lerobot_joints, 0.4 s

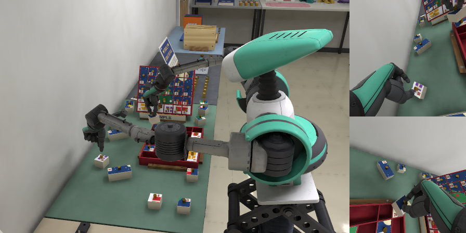R joints 125 73 -115 111 67 -76 72, 524 -351 120, -11 4 -99, 85 -51 -12, 1, tips 14 34 125, 16 57 127, 7 43 68, -10 41 61, -21 40 55. L joints 98 -3 -93 32 108 -54 -28, 682 -78 90, -1 0 -100, -55 83 0, 10, tips 15 -29 124, 15 -65 126, 6 -43 74, -10 -40 66, -22 -39 59. Torso joints 199. Base. Camera 214 1015 826, 13 -88 -46, -99 -15 0
{"right_j1.pos": 124.6, "right_j2.pos": 72.6, "right_j3.pos": -115.1, "right_j4.pos": 111.3, "right_j5.pos": 66.7, "right_j6.pos": -76.4, "right_j7.pos": 72.1, "right_grip.pos": 1, "right_thumb_x.pos": 14.5, "right_thumb_y.pos": 34.1, "right_thumb_z.pos": 125.0, "right_index_x.pos": 15.8, "right_index_y.pos": 56.7, "right_index_z.pos": 126.6, "right_middle_x.pos": 6.6, "right_middle_y.pos": 43.3, "right_middle_z.pos": 68.1, "right_ring_x.pos": -9.8, "right_ring_y.pos": 40.9, "right_ring_z.pos": 60.9, "right_little_x.pos": -21.3, "right_little_y.pos": 40.3, "right_little_z.pos": 55.0, "left_j1.pos": 98.4, "left_j2.pos": -2.6, "left_j3.pos": -92.6, "left_j4.pos": 31.6, "left_j5.pos": 108.0, "left_j6.pos": -53.7, "left_j7.pos": -27.8, "left_grip.pos": 10, "left_thumb_x.pos": 15.2, "left_thumb_y.pos": -29.4, "left_thumb_z.pos": 124.4, "left_index_x.pos": 15.4, "left_index_y.pos": -64.7, "left_index_z.pos": 125.5, "left_middle_x.pos": 6.2, "left_middle_y.pos": -43.4, "left_middle_z.pos": 73.9, "left_ring_x.pos": -10.2, "left_ring_y.pos": -39.8, "left_ring_z.pos": 66.0, "left_little_x.pos": -21.6, "left_little_y.pos": -39.2, "left_little_z.pos": 59.4, "t1.pos": 199.2, "forward.pos": 0.0, "left.pos": 0.0, "turn_left.pos": 0.0}

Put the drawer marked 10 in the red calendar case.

{"right_j1.pos": 121.3, "right_j2.pos": 63.8, "right_j3.pos": -112.7, "right_j4.pos": 110.0, "right_j5.pos": 70.8, "right_j6.pos": -91.3, "right_j7.pos": 102.1, "right_grip.pos": 0, "right_thumb_x.pos": 15.8, "right_thumb_y.pos": 41.2, "right_thumb_z.pos": 122.8, "right_index_x.pos": 16.8, "right_index_y.pos": 50.3, "right_index_z.pos": 124.4, "right_middle_x.pos": 6.5, "right_middle_y.pos": 43.3, "right_middle_z.pos": 68.4, "right_ring_x.pos": -9.9, "right_ring_y.pos": 41.0, "right_ring_z.pos": 60.8, "right_little_x.pos": -21.0, "right_little_y.pos": 40.3, "right_little_z.pos": 54.9, "left_j1.pos": 98.5, "left_j2.pos": -2.5, "left_j3.pos": -92.8, "left_j4.pos": 32.1, "left_j5.pos": 107.6, "left_j6.pos": -53.2, "left_j7.pos": -27.5, "left_grip.pos": 10, "left_thumb_x.pos": 15.1, "left_thumb_y.pos": -29.5, "left_thumb_z.pos": 124.4, "left_index_x.pos": 15.2, "left_index_y.pos": -64.4, "left_index_z.pos": 125.5, "left_middle_x.pos": 6.3, "left_middle_y.pos": -43.5, "left_middle_z.pos": 73.7, "left_ring_x.pos": -10.2, "left_ring_y.pos": -39.8, "left_ring_z.pos": 66.0, "left_little_x.pos": -21.1, "left_little_y.pos": -39.2, "left_little_z.pos": 58.6, "t1.pos": 199.2, "forward.pos": 0.1, "left.pos": 0.0, "turn_left.pos": 0.0}
